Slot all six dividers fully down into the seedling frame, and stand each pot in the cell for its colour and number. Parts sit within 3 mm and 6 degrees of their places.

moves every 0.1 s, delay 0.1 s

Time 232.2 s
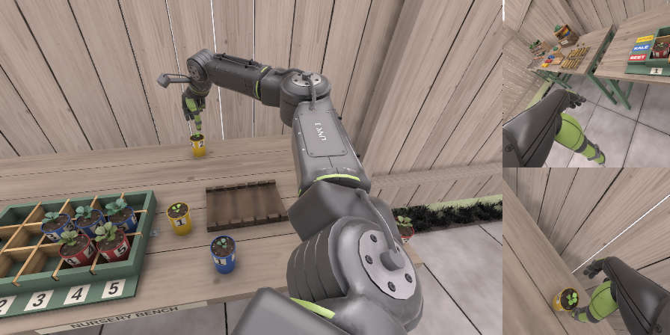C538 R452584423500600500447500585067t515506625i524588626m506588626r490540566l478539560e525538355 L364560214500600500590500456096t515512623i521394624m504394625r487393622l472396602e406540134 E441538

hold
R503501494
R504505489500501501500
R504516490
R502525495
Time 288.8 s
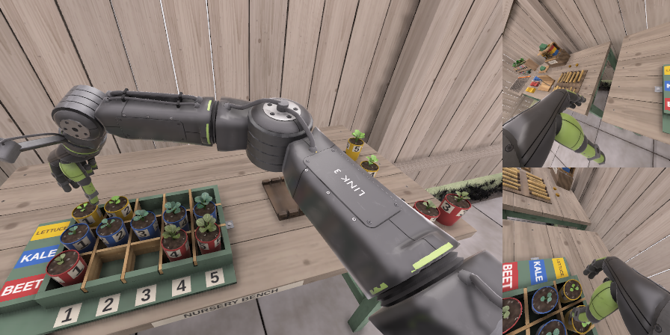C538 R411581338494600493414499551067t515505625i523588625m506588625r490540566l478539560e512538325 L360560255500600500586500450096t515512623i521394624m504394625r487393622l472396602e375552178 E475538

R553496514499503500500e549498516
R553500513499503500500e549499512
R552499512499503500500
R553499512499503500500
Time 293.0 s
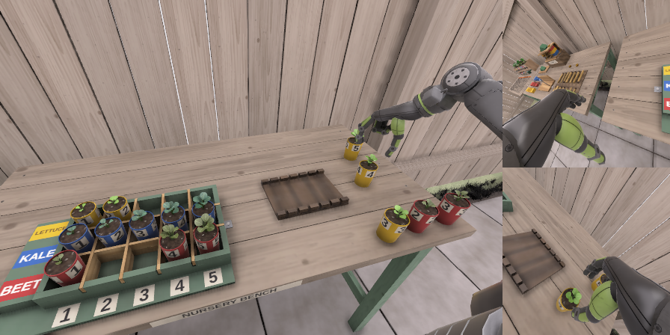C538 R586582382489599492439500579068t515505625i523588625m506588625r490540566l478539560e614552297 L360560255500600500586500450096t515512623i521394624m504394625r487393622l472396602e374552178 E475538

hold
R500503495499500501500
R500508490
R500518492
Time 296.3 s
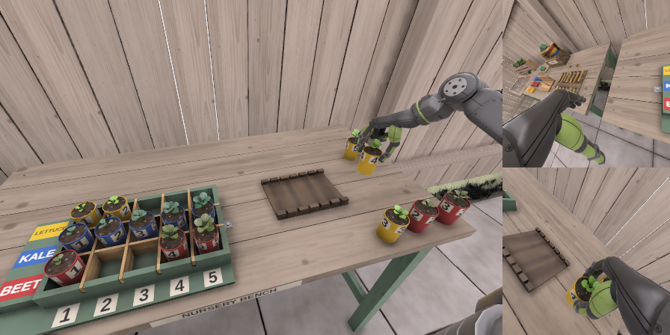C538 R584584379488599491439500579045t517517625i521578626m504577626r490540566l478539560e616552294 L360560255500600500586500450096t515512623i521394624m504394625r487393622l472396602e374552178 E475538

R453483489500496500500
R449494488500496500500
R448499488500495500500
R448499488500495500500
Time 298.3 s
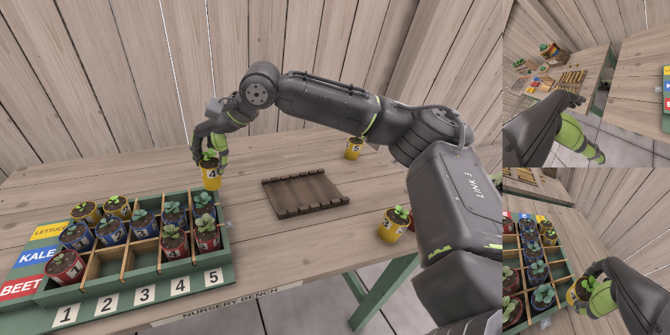C538 R473578355492599488416500554045t517517625i521578626m504577626r490540566l478539560e572545330 L360560255500600500586500450096t515512623i521394624m504394625r487393622l472396602e374552178 E475538

R454502489500497500500
R461506490501497501500e464498505
R475510493e479499502
R489510497e490502501
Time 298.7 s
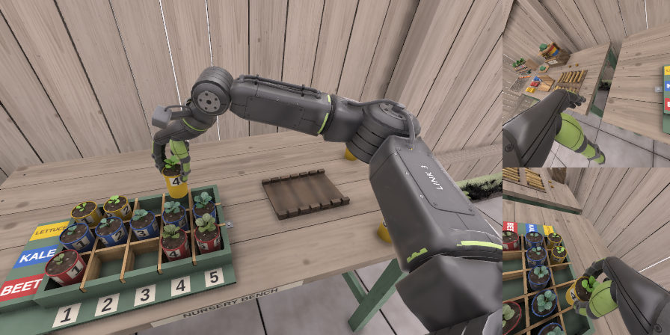C538 R454580350493599488413500550045t517517625i521578626m504577626r490540566l478539560e555544334 L360560255500600500586500450096t515512623i521394624m504394625r487393622l472396602e375552178 E475538

R497507499e496505501
hold
hold
hold
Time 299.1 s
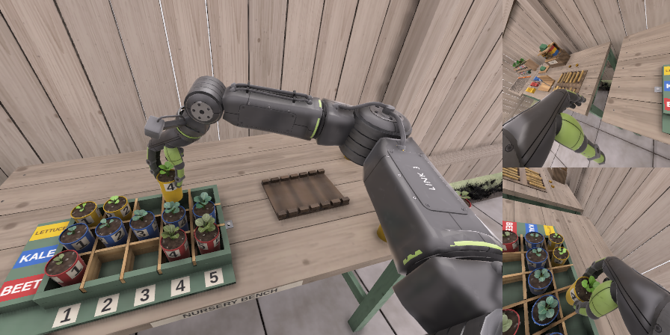C538 R452583350493599488413500550045t517517625i521578626m504577626r490540566l478539560e552545334 L360560255500600500586500450096t515512623i521394624m504394625r487393622l472396602e374552178 E475538

hold
hold
R503498500
R504498500
hold
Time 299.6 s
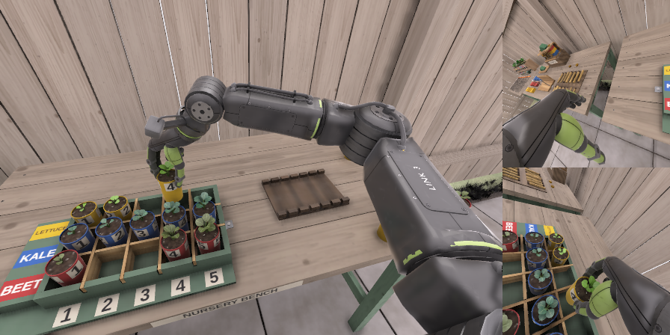C538 R452583350493599488414500550045t517517625i521578626m504577626r490540566l478539560e552545334 L360560255500600500586500450096t515512623i521394624m504394625r487393622l472396602e374552178 E475538

R502498499
hold
hold
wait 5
R502506497
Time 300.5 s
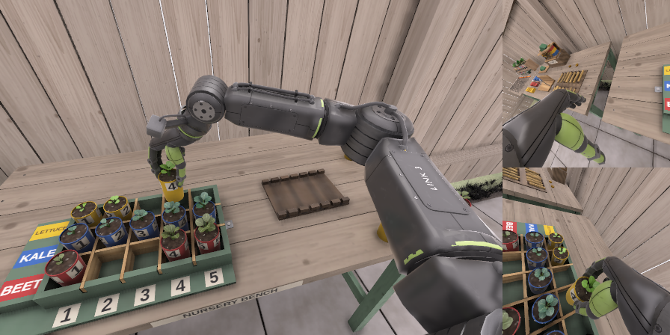C538 R453583350493599488414500550045t517517625i521578626m504577626r490540566l478539560e552545334 L360560255500600500586500450096t515512623i521394624m504394625r487393622l472396602e374552178 E475538

R502514496
R502522497
R502525499
R501520499
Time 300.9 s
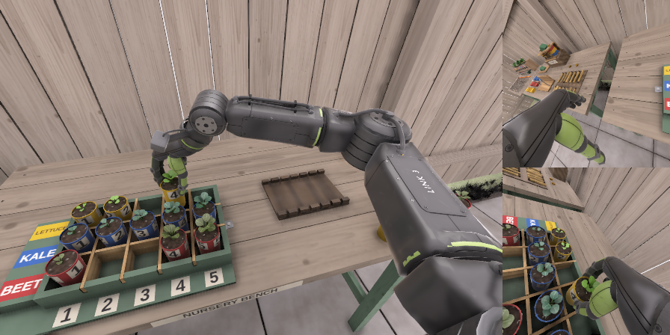C538 R453590349493599488413500550045t517517625i521578626m504577626r490540566l478539560e553548335 L360560255500600500586500450096t515512623i521394624m504394625r487393622l472396602e374552178 E475538

R501513500
R501509500
R502506500
hold
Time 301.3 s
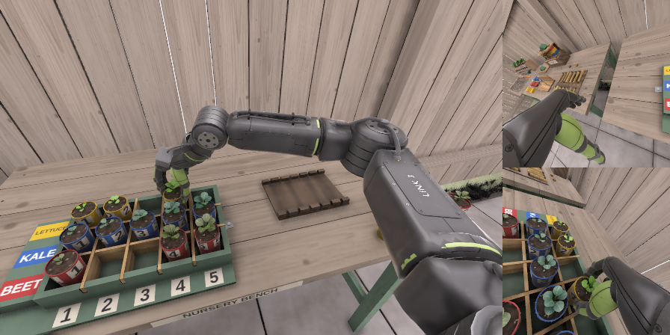C538 R453596349493599488413500550045t517517625i521578626m504577626r490540566l478539560e553552335 L360560255500600500586500450096t515512623i521394624m504394625r487393622l472396602e374552178 E475538

R501500499
hold
hold
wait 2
Rt500502500i500499500m500499500
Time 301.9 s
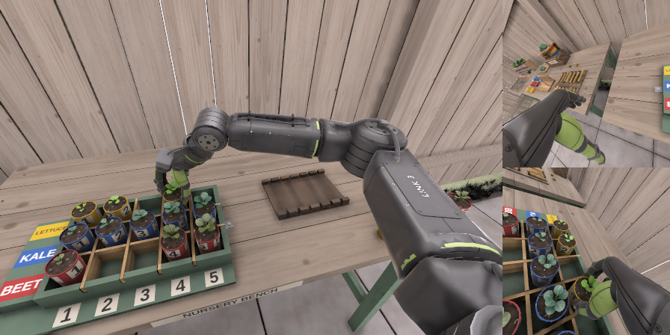C538 R453597349493599488413500550045t517517625i521578626m504577626r490540566l478539560e553553335 L360560255500600500586500450096t515512623i521394624m504394625r487393622l472396602e374552178 E475538

Rt499500500i500499500m500499500
Rt500498500i500502500m500502500
Rt500496500i500505500m500505500
Rt500491500i500509500m500509500
Rt499493500i501505500m501506500
Rt499496499i502502499m502503499
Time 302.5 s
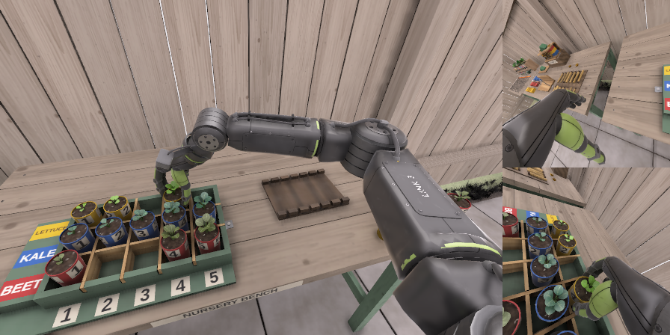C538 R453597349493599488413500550055t516512625i521583626m504582626r490540566l478539560e553553335 L360560255500600500586500450096t515512623i521394624m504394625r487393622l472396602e374552178 E475538

Rt499500499
Ri501500500
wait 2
R502490500t500496500i500503500m500503500
R502480500e498488500
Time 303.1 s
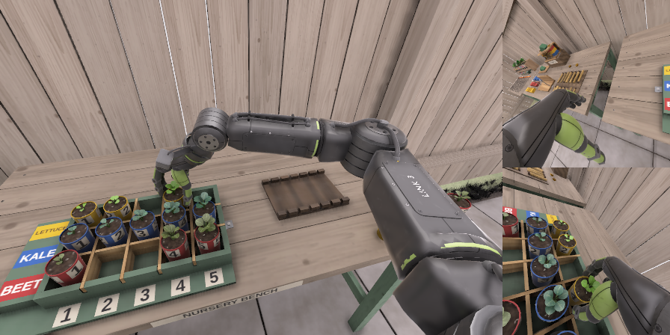C538 R453597349493599488413500550061t515509624i523585625m506585625r490540566l478539560e553553335 L360560255500600500586500450096t515512623i521394624m504394625r487393622l472396602e374552178 E475538

R504467501500501500500e501481499
R509460503500502500500m500501500
R524467510500506500500
R538477518499511500500
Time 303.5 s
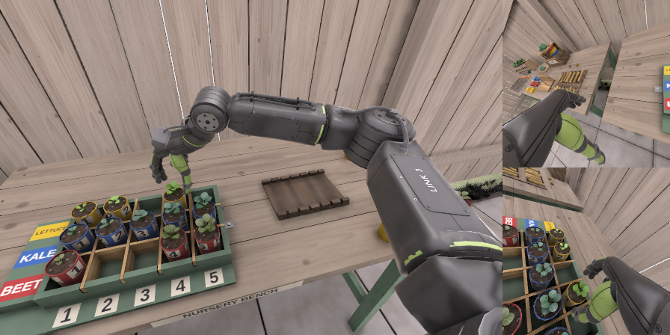C538 R454587349493599488414500551067t515506624i523588625m506588625r490540566l478539560e554546334 L360560255500600500586500450096t515512623i521394624m504394625r487393622l472396602e375552178 E475538

R547489522499514500500
R549496523499516500500e537498491
R550500523499516500500e537500489
R549499523500516501500e537502487
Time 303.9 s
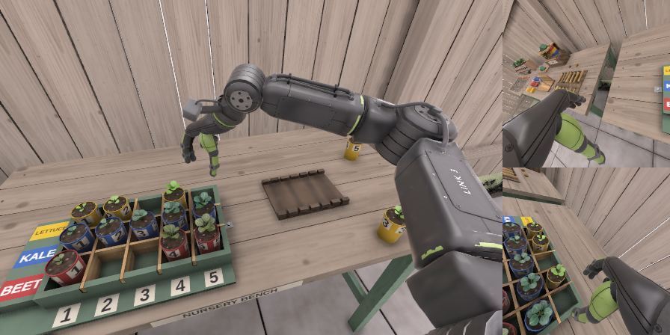C538 R473579358490599489426500567067t515505624i523588625m506588625r490540566l478539560e569544331 L360560255500600500586500450096t515512623i521394624m504394625r487393622l472396602e374552178 E475538

R549499523500517501500e534502486
R549499524500517500500e530501486
R549500523500517500500
R549500523499517500500
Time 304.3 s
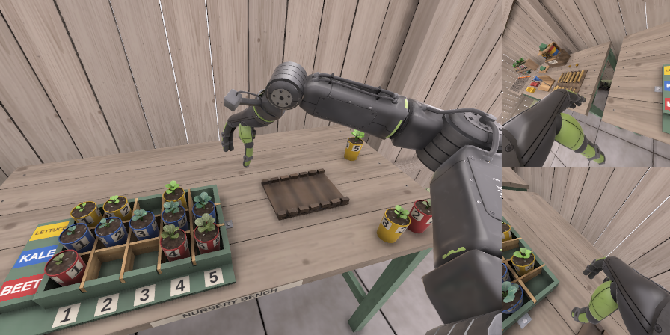C538 R491579367487599491443500582067t515505624i523588625m506588625r490540566l478539560e584545325 L360560255500600500586500450096t515512623i521394624m504394625r487393622l472396602e374552178 E475538

R549500523499516500500
R549499524500516500500
R549499524500517500500
R549499523500517500500
